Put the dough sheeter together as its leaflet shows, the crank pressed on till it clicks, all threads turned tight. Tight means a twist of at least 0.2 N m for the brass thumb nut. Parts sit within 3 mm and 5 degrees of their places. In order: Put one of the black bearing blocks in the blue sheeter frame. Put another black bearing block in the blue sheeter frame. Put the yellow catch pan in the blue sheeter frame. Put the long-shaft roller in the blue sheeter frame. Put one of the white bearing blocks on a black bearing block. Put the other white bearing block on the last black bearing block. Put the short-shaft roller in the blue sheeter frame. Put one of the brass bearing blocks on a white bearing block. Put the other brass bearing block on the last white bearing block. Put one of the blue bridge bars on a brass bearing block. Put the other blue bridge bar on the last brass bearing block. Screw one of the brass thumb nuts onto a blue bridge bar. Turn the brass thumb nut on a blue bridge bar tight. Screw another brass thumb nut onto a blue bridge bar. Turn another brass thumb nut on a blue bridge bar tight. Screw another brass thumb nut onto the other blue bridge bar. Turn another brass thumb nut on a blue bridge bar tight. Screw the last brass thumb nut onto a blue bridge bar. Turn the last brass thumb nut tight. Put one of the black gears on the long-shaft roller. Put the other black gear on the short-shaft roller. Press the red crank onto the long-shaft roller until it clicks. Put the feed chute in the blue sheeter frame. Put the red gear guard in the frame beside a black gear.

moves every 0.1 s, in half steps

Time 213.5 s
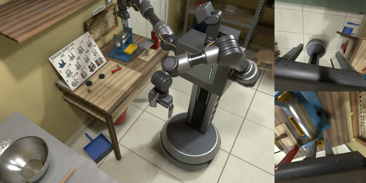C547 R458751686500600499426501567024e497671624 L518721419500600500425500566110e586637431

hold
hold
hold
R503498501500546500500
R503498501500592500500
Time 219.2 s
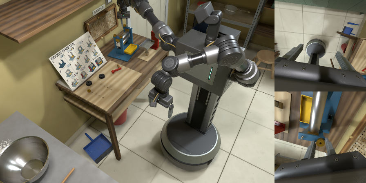C547 R458751687500600500400500506025e497673625 L518721420500600500425500566110e586637431

R502500499499604498500
R502500499500614500500
R502500499500614500500
R500500500499614498500
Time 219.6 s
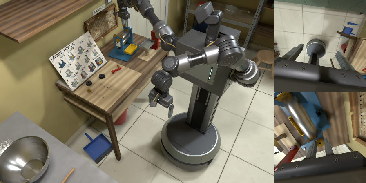C547 R459751686500600500434500575024e497671624 L518721419500600500425500566110e586637431

R500500500500614500500
R500500500500612500500
R498500501500612500500
R499500503500612500500
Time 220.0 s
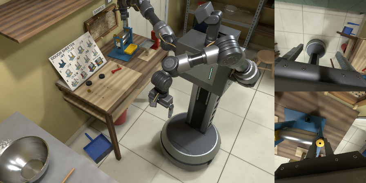C547 R459751686500600499510501599024e498672625 L518721419500600500425500566110e586637431

R499500503500612500500
R499500503500612500500
R499500503500612500500
R500500504502612499500
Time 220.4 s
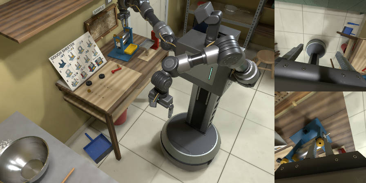C547 R458751686500600499580501560024e497675626 L518721419500600500425500566110e586637431

R500500504502612499500
R500500504502614499500
R502500506502612499500e470548498
R503500505502614499500
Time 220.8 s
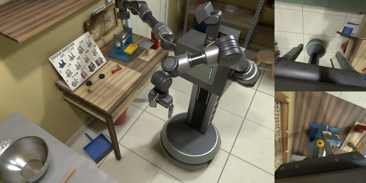C547 R458752686500600499599500483024e493682626 L518721419500600500425500566110e586637431

R503500505502614499500
R505500504502612499500
R505500504501612497500
R505500504501612497500
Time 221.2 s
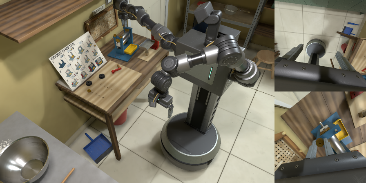C547 R458752686499600499554500416024e488690625 L517721419500600500425500566110e586637431

R507500503501612497500
R507500503499612498500
R507500503501612497500
R507500500501612497500e500498500
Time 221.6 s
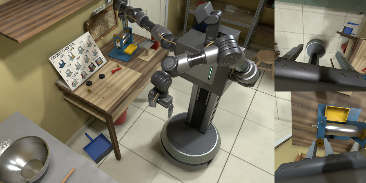C547 R458752686500600499476499403024e486694624 L517721419500600500425500566110e586637431

R507500500499614498500
R507500500499604498500e503496501
R506500498499566498500
R506500498499526498500
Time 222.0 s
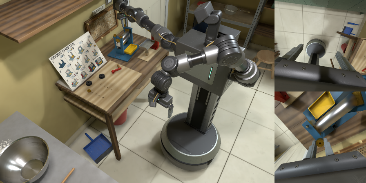C547 R458752687499600500419499441024e487693624 L517721420500600500425500566110e586637431

hold
hold
R502498499500500500500
hold
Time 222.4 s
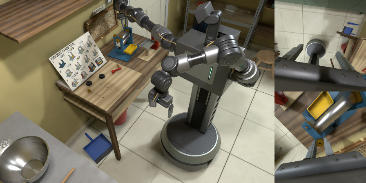C547 R458752687499600499417499444024e487693624 L517721420500600500425500566110e586637431

hold
hold
R502498499500500500500
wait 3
R502498499500490500510
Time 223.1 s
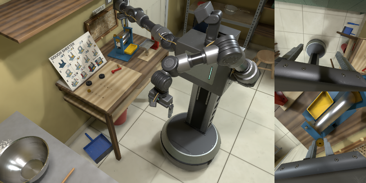C547 R458752687499600499417499444024e487693624 L518721420500600500425500566110e586637431

R503500498499450498509
R505500497499410498500
R503500498500390500500e511476503
R503498501501388502500
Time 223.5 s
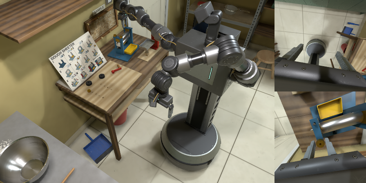C547 R458752686500600499457499410033e488690625 L518721419500600500425500566110e586637431

R501498502500386500500
R501498502500386500500
R500498500500386500500
R500498500501386502500
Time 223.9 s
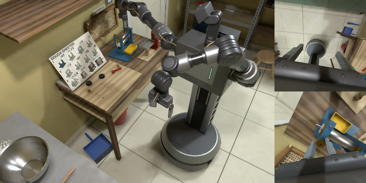C547 R458752686501600499538499407033e493682626 L518721420500600500425500566110e586637431

R500498500501386502500
R502498499501386502500
R500498500500388500500
R500498500498388501500
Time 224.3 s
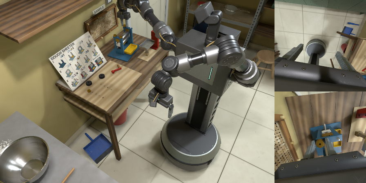C547 R458752686500600500594500466033e496675625 L518721419500600500425500566110e586637431

R500500500498388501500
R500500500501388502500
R500500500501388502500
R502498499500388500500
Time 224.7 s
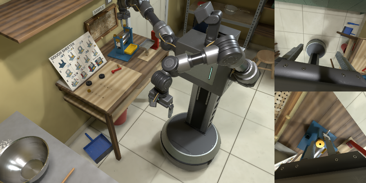C547 R458752686500600500589500546033e497672625 L518721420500600500425500566110e586637431

R502498499500388500500
R500498500498388501500
R500498500498388501500
R500500500499386503500
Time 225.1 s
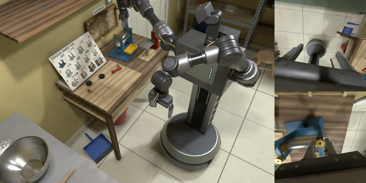C547 R458751686501600499526500596033e497671624 L518721420500600500425500566110e586637431

R500500500501388502500
R500498500500388500500
R500498500500388500500
R500500500498402501483e500508504
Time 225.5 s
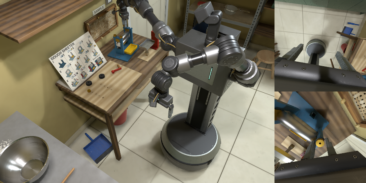C547 R458751686500600500447500585033e496673624 L518721419500600500425500566110e586637431

R502500499498478501500
R502500499500562500500
R500498500500606500500
R500498500500612500500
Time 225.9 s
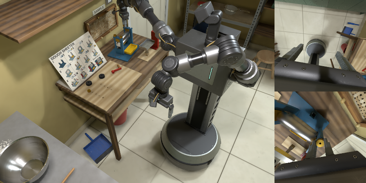C547 R458751686500600499466501594024e497672624 L518721419500600500425500566110e586637431

R500498500500614500500
R498498501500616500500
R499498503502614499490
R499498503500614500500
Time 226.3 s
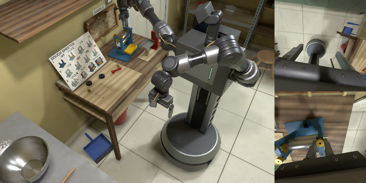C547 R458752686500600499547501588024e497671624 L518721419500600500425500566110e586637431

R499498503500614500500
R499498503500614500500
R499498503500612500500
R501498502500612500500
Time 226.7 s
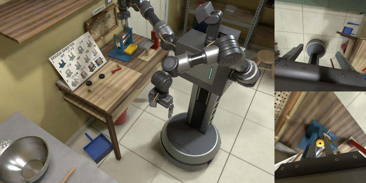C547 R458752686500600499597500526024e497673625 L518721419500600500425500566110e586637431

R502498503500614500500
R502498503499614498500
R502498503499612498500
R502498503502612499500
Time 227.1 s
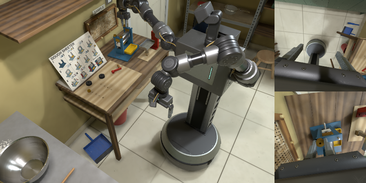C547 R458752686500600499585500448024e495678626 L518721419500600500425500566110e586637431

R504498502502616499500
R504498502501614497500
R504498502501614497500
R504498502501612497500
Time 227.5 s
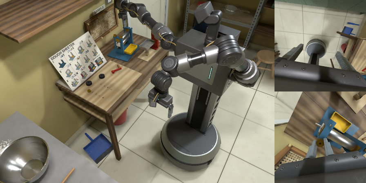C547 R458752686500600499518499402024e490686625 L517721420500600500425500566110e586637431

R506498501502612499500
R506498501502614499500
R504498500501612497500
R504498500501612497500
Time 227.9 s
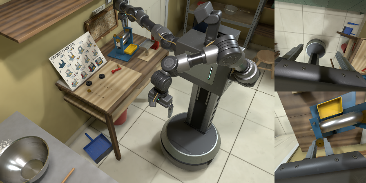C547 R458752686500600499440499420024e487692624 L517721420500600500425500566110e586637431

R504498500502612499500
R504498500500614500500
R504498500499614498500e501498497
R504498500499598498510
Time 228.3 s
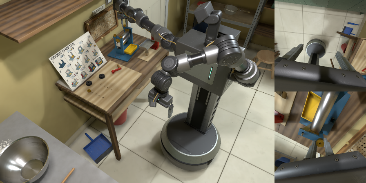C547 R458752687500600499401500490024e486694624 L518721420500600500425500566110e586637431

R502498499500520500509
R502498499500438500500
R502498499500396500500
R502498499500386500500
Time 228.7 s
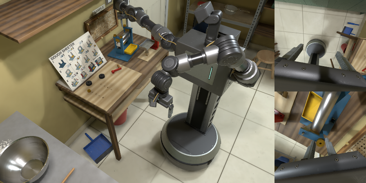C547 R458752686500600499406499467033e487691625 L518721420500600500425500566110e586637431

R502498499500388500500
R502498499500388500500
R500498500500388500500
R500500500500386500500
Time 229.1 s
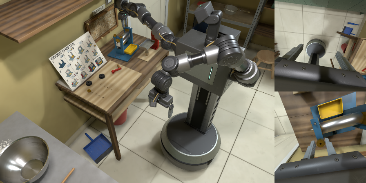C547 R458751686500600499459499409033e491684626 L518721420500600500425500566110e586637431

R500500500500386500500
R501498502501388502500
R501498502501388502500
R500498500501388502500
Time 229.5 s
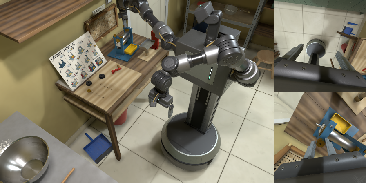C547 R458751686500600499540499409033e496677626 L518721420500600500425500566110e586637431

R500498500500388500500
R500500500500388500500
R500500500500388500500
R500500500498390501500
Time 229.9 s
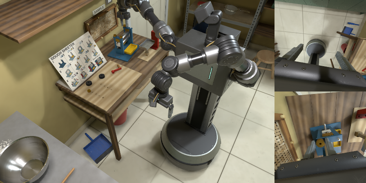C547 R458752686501600500594499467033e497672625 L518721419500600500425500566110e586637431

R502498499498388501500
R502498499499386503500
R500498500501388502500
R500500500501388502500
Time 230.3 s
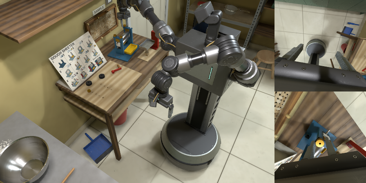C547 R458751686500600500588500547033e497671624 L518721420500600500425500566110e586637431

R500500500500390500500
R500500500500388500500
R501498502500388500500
R502500499498388501500
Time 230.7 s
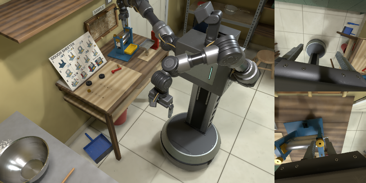C547 R458751686500600500526500596033e496672624 L518721420500600500425500566110e586637431

R502500499498386501500
R500500500498386501500e501504502
R500500500500390500500
R501498497500396500500e500498500
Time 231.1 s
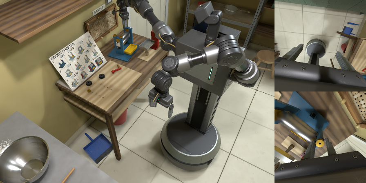C547 R458752686500600499447501585033e496673625 L518721420500600500425500566110e586637431

R502498499500434500500
R500498500500474500500
R500500500
hold
